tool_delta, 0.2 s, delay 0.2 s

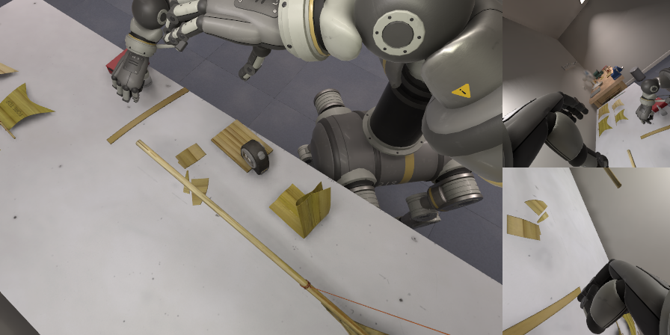R -267 628 537, -29 96 4, -26 -4 -96, 0, tips 18 37 67, 14 40 105, 5 37 63, -8 34 56, -19 33 51. L -34 259 292, -41 89 20, 80 45 -39, 66, tips 12 0 104, 18 -79 105, 4 -78 106, -11 -79 102, -23 -80 90. Camera 1466, 1 87 49, 100 -1 0

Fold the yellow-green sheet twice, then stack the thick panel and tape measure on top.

R525485476500501500500t501500501i499501500m500500500r500500500l500500500 L500500501500500500501i500500500m500500500r500500500l500500500
